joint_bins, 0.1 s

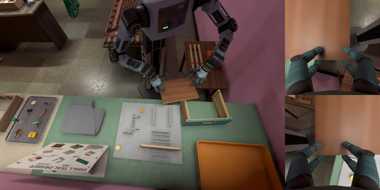R joints -21 26 -4 133 42 -92 41, 318 -175 150, 11 37 -92, 96 -29 0, 50, tips 19 -33 131, 19 33 131, -19 33 131, -19 -33 131. L joints 41 38 -65 106 70 -75 40, 386 50 151, -11 -39 -91, -96 28 -1, 50, tips 19 33 132, 19 -33 131, -19 -33 131, -19 33 131. Torso joints 821. Base. Camera 727 -464 947, -45 16 -88, 44 90 -6

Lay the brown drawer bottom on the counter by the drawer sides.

131 122 113 129 114 127 138 113 128 128 128 128 128 128 128 128 128 128 128 128 125 139 132 131 134 129 118 116 128 128 127 128 128 128 128 128 128 128 128 128 128 128 128 128
